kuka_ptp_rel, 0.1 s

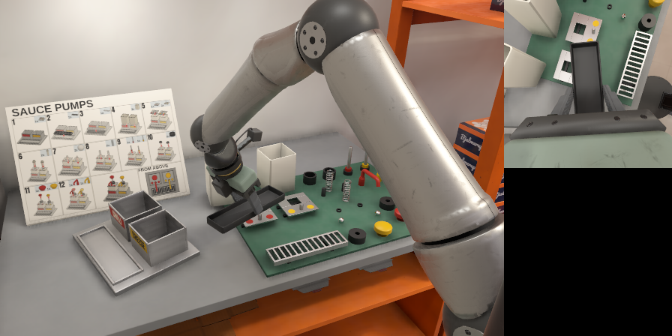R joints -16 39 3 96 -36 50 -69, 599 87 910, 16 -39 -91, -93 -37 0, 56. Torso joints 519. Camera -176 382 1458, 81 -32 -48, -37 -93 -1

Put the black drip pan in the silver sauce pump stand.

PTP_REL {A1 -0.63, A2 -0.04, A3 1.67, A4 -0.93, A5 -1.31, A6 -0.51, A7 -3.94}
GRIP(46.6)
